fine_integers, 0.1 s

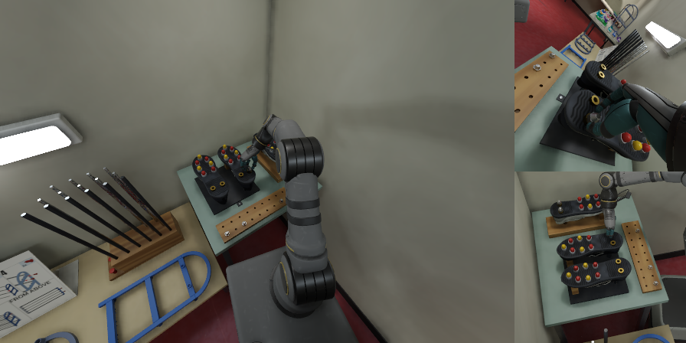R 509 6 938, 0 0 -100, 1 100 0, 13, tips 12 22 105, 13 57 105, 5 37 62. Base. Camera 14 133 1490, 63 -21 -75, -32 -95 0
50856,641,93826,210,31379,-40,1266,1245,2171,10468,1303,5732,10510,521,3662,6207,0,0,0

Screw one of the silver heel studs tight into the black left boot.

50778,619,93763,-8907,30083,-21,1274,1249,2182,10470,1300,5623,10503,516,3685,6161,-2,1,0
